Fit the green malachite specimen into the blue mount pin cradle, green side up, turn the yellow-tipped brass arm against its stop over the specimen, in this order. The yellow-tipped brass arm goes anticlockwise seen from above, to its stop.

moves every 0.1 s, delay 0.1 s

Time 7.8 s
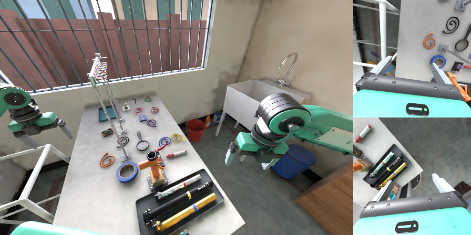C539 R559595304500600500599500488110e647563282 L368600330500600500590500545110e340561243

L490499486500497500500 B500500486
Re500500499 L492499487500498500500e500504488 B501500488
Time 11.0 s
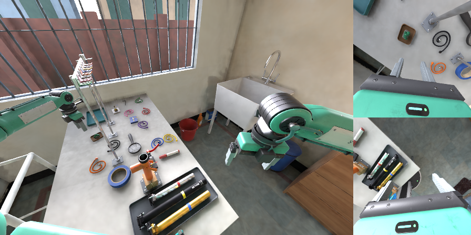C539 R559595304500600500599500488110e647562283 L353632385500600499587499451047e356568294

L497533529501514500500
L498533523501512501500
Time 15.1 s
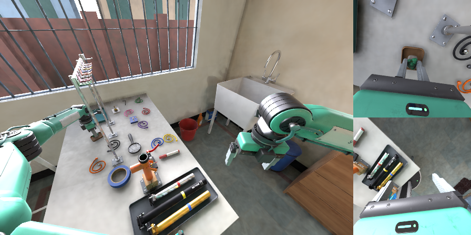C539 R559595304500600500599500488110e646562282 L351657395500600501574501433026e366578305

L496455466500486500500e467475464
L500459462500484499500e470477462
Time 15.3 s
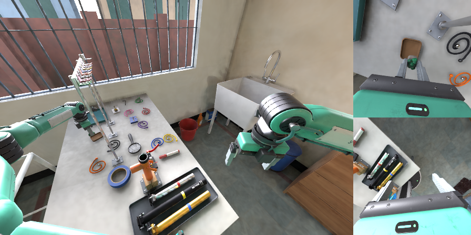C539 R559594304500600500599500488110e647562283 L350647389499600501581501441026e358573297

L505463460499482499500
L508466459499481499500
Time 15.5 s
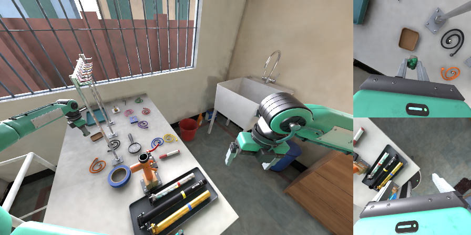C539 R559594304500600500599500488110e647562283 L351640381499600501588501452026e352569288

L509467459499481499500
L509467458499481500500
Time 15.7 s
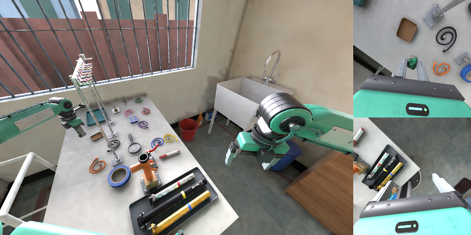C539 R559595304500600500599500488110e647562283 L353633372500600501593501464026e348566279

L509467458500481500500
L509467457500480499500
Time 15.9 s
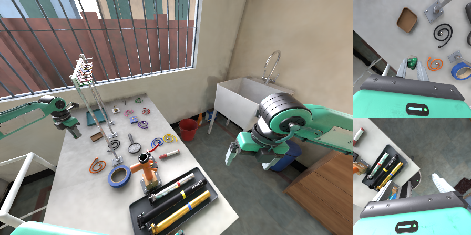C539 R559594304500600500599500488110e647562283 L355626364499600501597501478026e344564271

L509468457499480499500
L509467458499481499500
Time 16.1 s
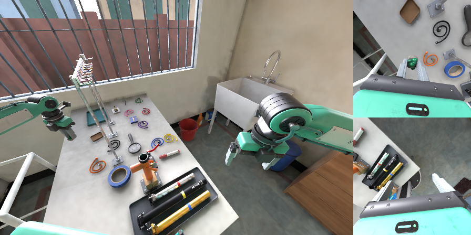C539 R559594304500600500599500488110e647562283 L356620355499600501600501492026e342562262

L509467459499481499500
L509467459499481500500
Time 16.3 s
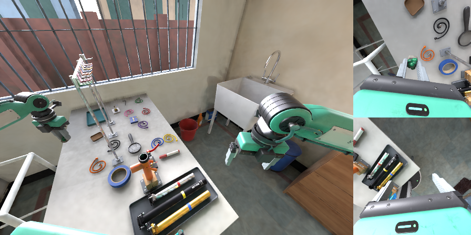C539 R559594304500600500599500488110e647562283 L358613347500600501600500506026e341561254

L509467458500481500500
L509468459500481500500
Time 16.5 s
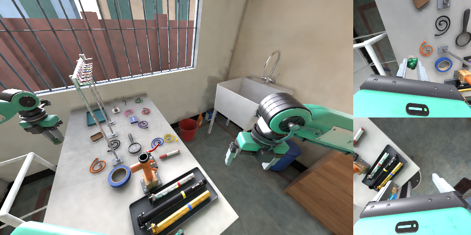C539 R559595304500600500599500488110e647562283 L360606338499600501598501520026e340560247

L508471462499482499500e498501473
L507475468499485499500e499503479
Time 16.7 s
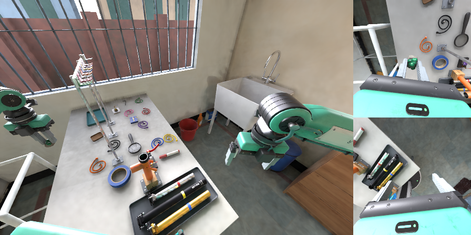C539 R559594304500600500599500488110e646562283 L362600330499600501594500533026e340560240

L505482477499489500500
L504488485500493500500
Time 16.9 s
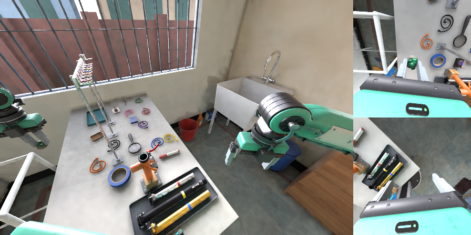C539 R559595304500600500599500488110e647563283 L363596325499600501591500541026e340561237

L502494492
L501497497
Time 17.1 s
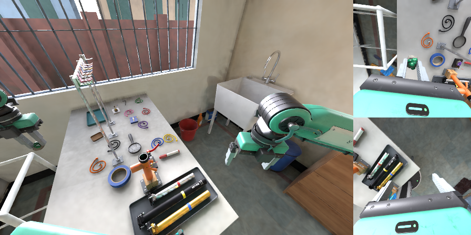C539 R559595304500600500599500488110e646563283 L363595323499600501590500544026e340561235

hold
hold
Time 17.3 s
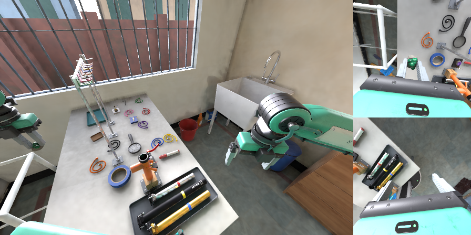C539 R559595304500600500599500488110e647563283 L363595323500600501590500543026e340561235

hold
B498494500
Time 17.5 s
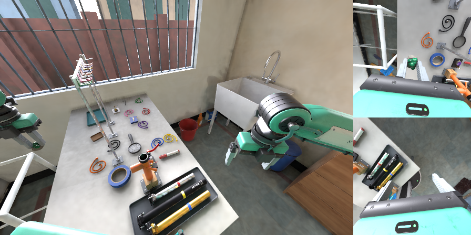C539 R559595304500600500599500488110e647563283 L363595323500600501590500543026e340561235

B494483500
B490470500
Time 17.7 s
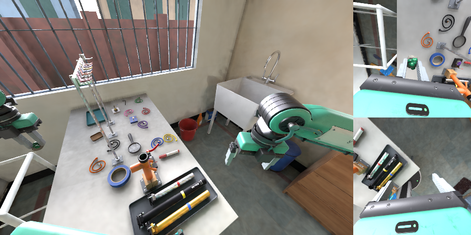C539 R560594304501600500599499488110e649562282 L364596323500600500590500543026e342561234

B487459500
B484450499
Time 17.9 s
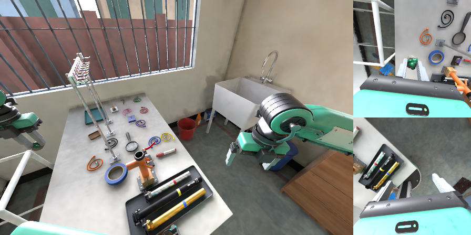C539 R560594304501600500599499488110e648563282 L364595323500600501590500543026e341561235

B482444499
B481440500
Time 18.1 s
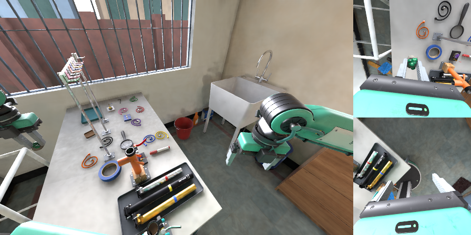C539 R560595304500600500599500488110e647563282 L363595323500600501590500543026e340561235

B480439500
B480440500
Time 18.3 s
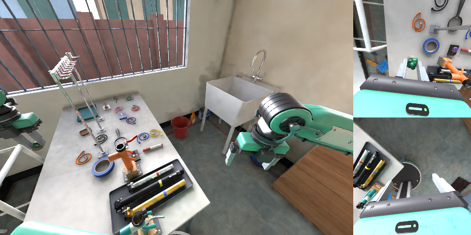C539 R559595304500600500599500488110e647563283 L363595323500600501590500543026e340561235

B482444499
B484450499
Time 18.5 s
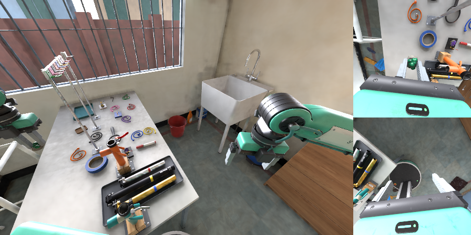C538 R559595304500600500599500488110e646563284 L363595323499600501590500543026e339561236

B486458500
B490469500
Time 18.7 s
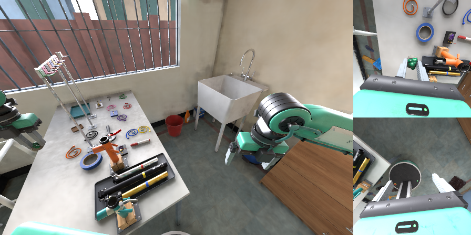C539 R559595305500600500599500488110e645563283 L363594324499600501590500543026e339561236

B494482500
B498492500
